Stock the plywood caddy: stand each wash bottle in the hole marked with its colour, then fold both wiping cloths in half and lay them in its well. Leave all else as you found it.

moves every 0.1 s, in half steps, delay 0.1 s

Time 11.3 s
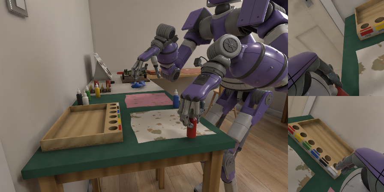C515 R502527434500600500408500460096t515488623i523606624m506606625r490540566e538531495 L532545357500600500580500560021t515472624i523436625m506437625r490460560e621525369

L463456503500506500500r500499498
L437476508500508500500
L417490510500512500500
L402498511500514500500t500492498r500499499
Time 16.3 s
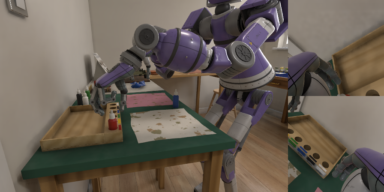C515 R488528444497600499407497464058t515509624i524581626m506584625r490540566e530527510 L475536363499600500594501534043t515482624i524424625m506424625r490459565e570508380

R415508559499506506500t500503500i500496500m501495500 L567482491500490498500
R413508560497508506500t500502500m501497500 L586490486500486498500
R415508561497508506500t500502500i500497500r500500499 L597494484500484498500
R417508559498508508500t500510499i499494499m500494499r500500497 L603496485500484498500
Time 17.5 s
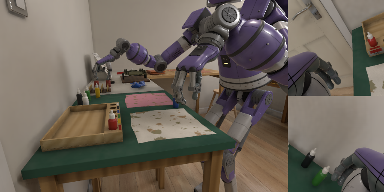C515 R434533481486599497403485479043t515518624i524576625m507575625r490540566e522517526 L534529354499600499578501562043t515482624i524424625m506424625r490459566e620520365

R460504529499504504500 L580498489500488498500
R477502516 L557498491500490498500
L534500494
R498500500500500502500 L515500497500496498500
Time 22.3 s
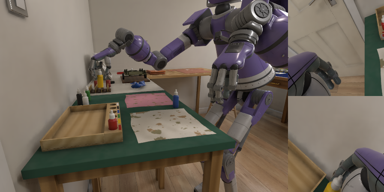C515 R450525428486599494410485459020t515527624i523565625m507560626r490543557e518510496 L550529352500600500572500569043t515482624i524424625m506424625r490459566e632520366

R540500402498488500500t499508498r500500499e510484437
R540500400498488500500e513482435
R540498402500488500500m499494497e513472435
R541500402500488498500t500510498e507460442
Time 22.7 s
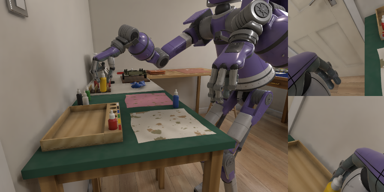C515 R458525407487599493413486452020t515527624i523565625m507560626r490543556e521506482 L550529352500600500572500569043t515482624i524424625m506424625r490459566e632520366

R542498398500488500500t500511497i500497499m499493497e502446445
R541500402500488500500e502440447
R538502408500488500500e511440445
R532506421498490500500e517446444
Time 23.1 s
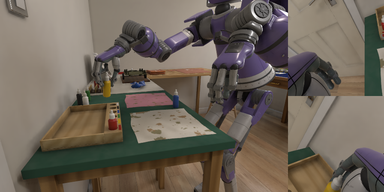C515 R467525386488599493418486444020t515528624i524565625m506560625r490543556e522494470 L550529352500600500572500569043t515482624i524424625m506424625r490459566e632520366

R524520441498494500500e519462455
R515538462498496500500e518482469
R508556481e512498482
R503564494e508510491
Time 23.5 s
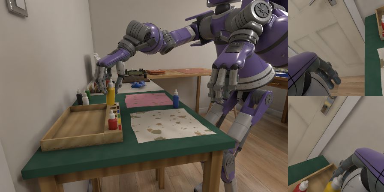C515 R471530375489599492420486441019t515528624i524565625m506560625r490543556e526488463 L550529352500600500572500569043t515482624i524424625m506424625r490459566e632520366

R500554500e507510495
R500532502e503506496
R500514502e500504498
hold
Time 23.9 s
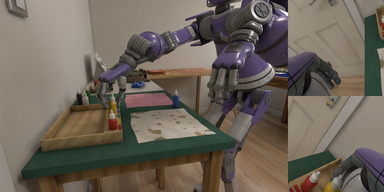C515 R471540375489599492420486441019t515528624i524565625m506560625r490543556e527490462 L550529352500600500572500569043t515482624i524424625m506424625r490459566e632520366

R500500500
R500500500
R500500500500500498500
R498504502495500493500
R495506503490500490500e487502516
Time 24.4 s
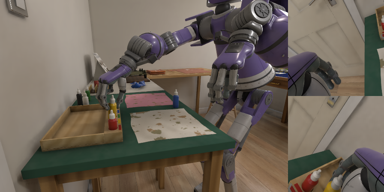C515 R471540375490599491420487441019t515528624i524565625m506560625r490543556e527490462 L550529352500600500572500569043t515482624i524424625m506424625r490459566e632520366

R492510509485500485500
R492510509483500482500e481504525
R495514505488500488500t499510497e489502514
R498518502495500495500e497500504
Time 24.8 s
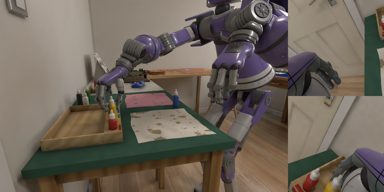C515 R470543376501598481419489442019t515528624i524565625m506560625r490543556e524491466 L550528352500600500572500569043t515482624i524424625m506424625r490459566e632520366

R502528500e505502495
R502532500e510502490
R500528500e510504490
R500520500e508506491
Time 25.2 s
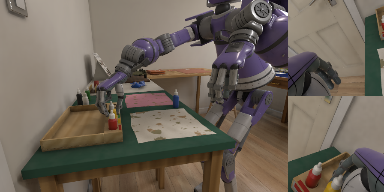C515 R470548376502598480419490442019t515528624i524565625m506560625r490543556e525492465 L550529352500600500572500569043t515482624i524424625m506424625r490459566e632520366

hold
R500502500
hold
hold
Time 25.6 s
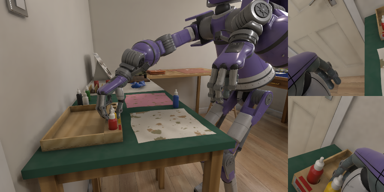C515 R470550376502598480419490443019t514528624i524565625m506560625r490543556e526492464 L550529352500600500572500569043t515482624i524424625m506424625r490459566e632520366

Rt500508499m500495498
Rt500503500i500499500m500498500
Rt500499500i500501500m500501500
Ri500502500m500501500
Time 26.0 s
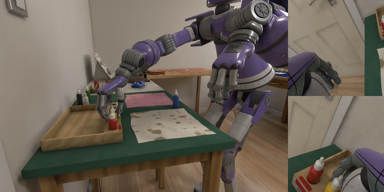C515 R470550376502598480419490443021t514527624i524566625m506561626r490543556e526492464 L550529352500600500572500569043t515482624i524424625m506424625r490459566e632520366

Rt500499500i500502500m500502500
Rt500498500i500503500m500503500
Rt500495500i500505500m500506500r500499501
Ri500503500m500509500r500499505
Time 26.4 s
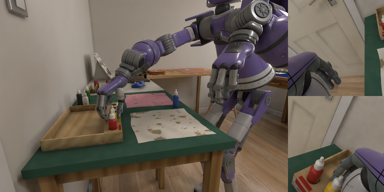C515 R470550376502598480419490443026t514525624i524569625m506563626r490543556e526492464 L550529352500600500572500569043t515482624i524424625m506424625r490459566e632520366

Rt501498500r500499505
Rr500499506
R500498500t500498500i500502500m501503499r500499505
R500488500t500496500i500505500m501505499r500499504
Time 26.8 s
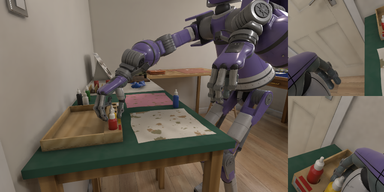C515 R470550376502598480419490442035t515522624i524571625m506572625r490541564e526492464 L550529352500600500572500569043t515482624i524424625m506424625r490459566e632520366

R500474500m500504500
R500452500e477474516
R498436502e474464519
R491434513e470466529
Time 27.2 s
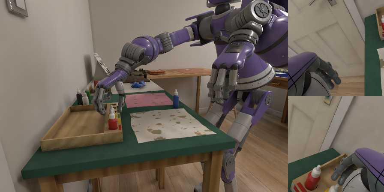C515 R470541376501598480419489443043t515518624i524576625m506576625r490540566e522487467 L550529352500600500572500569043t515482624i524424625m506424625r490459566e632520366

R485446526500502500500e468478537
R472470548502506502500e466494550
R462486568504506503500e465504565
R453498585504508503500e465506575
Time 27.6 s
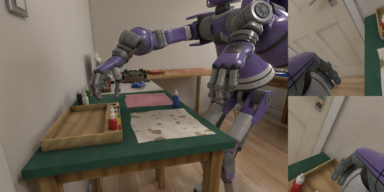C515 R465533385499598481417489445043t515518624i524576625m506576625r490540566e515485478 L550529352500600500572500569043t515482624i524424625m506424625r490459566e632520366

R447500594504508503500e466504579
R445502595504508503500e473502578
R444502597504508503500e477500575
R444500597503510505500e482498572
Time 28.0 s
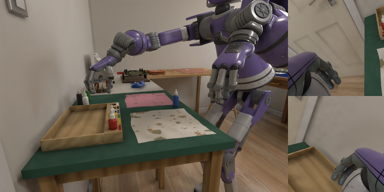C515 R454533405495599483414488450043t515518624i524576625m506576625r490540566e509486494 L550528352500600500572500569043t515482624i524424625m506424625r490459566e632520366

R444502597505510505500
R445502595506508503500
R445500595504508503500
R444500597504510503500
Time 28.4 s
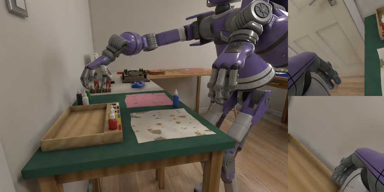C515 R442533426491599487412486455043t515518624i524576625m506576625r490540566e506486508 L550529352500600500572500569043t515482624i524424625m506424625r490459566e632520366

R447502596504510503500e496492554
R447500594503508505500
R445500595505508505500
R444500597505510505500
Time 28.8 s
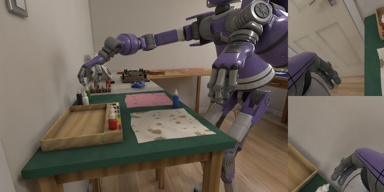C515 R430533446488599490409485461043t515518624i524576625m506576625r490540566e506485518 L550529352500600500572500569043t515482624i524424625m506424625r490459566e632520366

R445502595503510505500
R453502585504508503500
R459500574504506503500e502492521
R470500551502506502500e502490513
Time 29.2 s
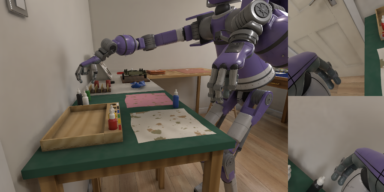C515 R420534464485599493408484466043t515518624i524576625m506576625r490540566e507484524 L550529352500600500572500569043t515482624i524424625m506424625r490459566e632520366

R479500533502504502500
R491500515
hold
hold
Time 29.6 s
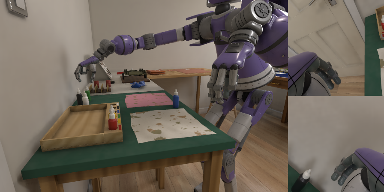C515 R417534469484599494407483467043t515518624i524576625m506576625r490540566e507484525 L550529352500600500572500569043t515482624i524424625m506424625r490459566e632520366

hold
R500510498
R498522498
R498540498
R498554500
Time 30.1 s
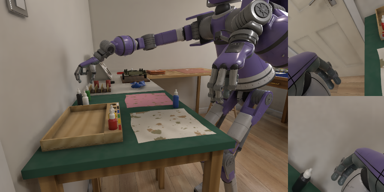C515 R417536468484599494407483467043t515518624i524576625m506576625r490540566e507486524 L550529352500600500572500569043t515482624i524424625m506424625r490459566e632520366

R500564498
R500562500t500503500i500498500m500497500
R500548500t500506500i500496500m500495500
R500528500m500495500
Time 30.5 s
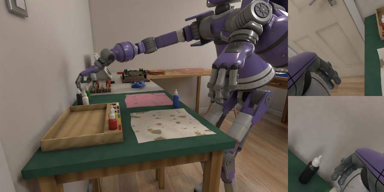C515 R417549468484599494407483467040t515520624i524575625m506574625r490540566e508491520 L550529352500600500572500569043t515482624i524424625m506424625r490459566e632520366

R502514500i500496500m500496500
Rt500501500i500500501m500499500
R500500500t501505499i500498500m500497499r500500499
Rt500503500i500496500m500497500r500500501
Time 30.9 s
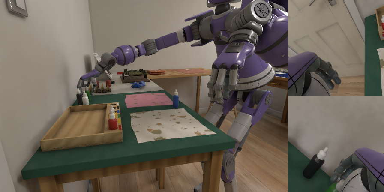C515 R417552468484599494407483467032t515524624i524572625m506570625r490540566e508492520 L550529352500600500572500569043t515482624i524424625m506424625r490459566e632520366

Rt500503500i500495500m501495500r500500501
Rt500502500i500496500
Rt500503500i500495500m500495500
Rt500498500i500495500m499500500
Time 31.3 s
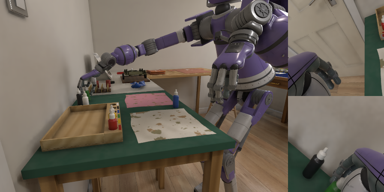C515 R417552468484599494407483467024t515527624i524566625m507566625r490540566e508492520 L550529352500600500572500569043t515482624i524424625m506424625r490459566e632520366

Ri500495500m500501500
Rt500503500i499500500m500498500
Rt501510498i499500499m500495498r500500498
Rt501508499m500496499r500500497
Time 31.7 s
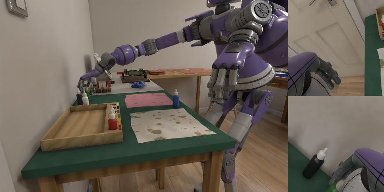C515 R417552468484599494407483467023t515526624i524564626m506564626r490540566e508492520 L550529352500600500572500569043t515482624i524424625m506424625r490459566e632520366

R500498500i500498499r500500497
R500488500t500507499i500497500m500496499r500500497
R500474500t500508498i500496499r500500497
R500452500t500509498m500495498r500500497
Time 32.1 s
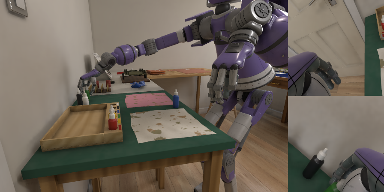C515 R417551468484599494407483467022t516527624i524564625m506564625r490540563e508492520 L550529352500600500572500569043t515482624i524424625m506424625r490459566e632520366

R498432502i499496499m500494498r500500497
R500414500t500509498r500501497e492456521
R503410494
R512424480500498500500t500511497i500496499r500501498
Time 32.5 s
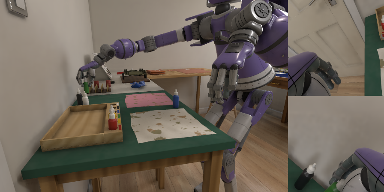C515 R417535468484598494407483467021t515527624i523563625m507563625r490541558e507483525 L550529352500600500572500569043t515482624i524424625m506424625r490459566e632520366

R523444464500496498500
R535470444500494498500i500495499r500501498
R545484423500492500500
R553496415500492500500m499494498r499501499e497496475
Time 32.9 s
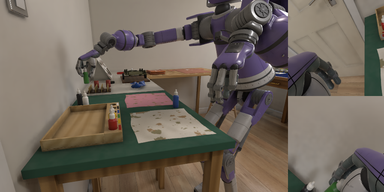C515 R423525459484599494408483464020t515528624i524563625m507564625r490542556e506481523 L550529352500600500572500569043t515482624i524424625m506424625r490459566e632520366

R558498409500490498500t501512497m499493498
R556500411500490498500
R559502408500490498500
R556500411500490498500
